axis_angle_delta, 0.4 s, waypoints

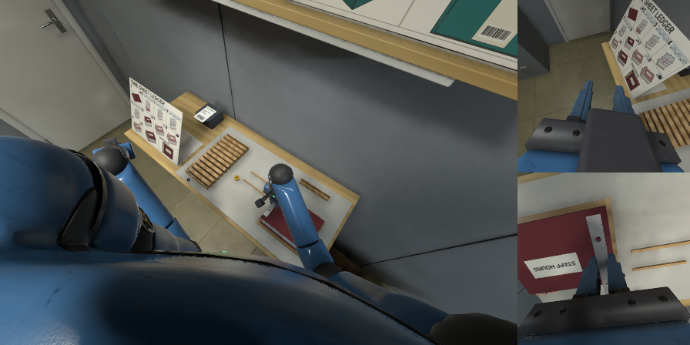R 402 39 132, 0 0 -100, 37 93 0, 17. L 350 601 349, 47 67 -58, 70 -68 -21, 36. Base. Head 17 60. Camera 94 19 887, 48 14 -86, 29 -96 0

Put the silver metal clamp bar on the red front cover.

right position: 0.1 0.0 -0.7; gripper: 0.0
base: 0.0 0.0 0.0
